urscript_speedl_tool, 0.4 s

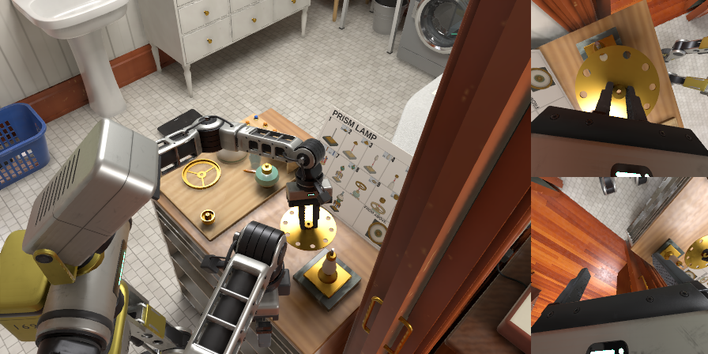R -8 752 344, 0 100 0, -5 0 100, 110. L 111 956 675, 4 95 -31, -99 0 -12, 23. Base. Camera 1151, 0 75 66, 100 0 0

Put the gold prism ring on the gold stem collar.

speedl(in_tool([0.000, 0.000, 0.000, 0.00, 0.00, 0.00]), a=5) # right
rq_move(0) # right
speedl(in_tool([0.072, -0.057, 0.021, 0.00, 0.00, 0.00]), a=5) # left
rq_move(233) # left
set_base([0.000, 0.000, 0.000])
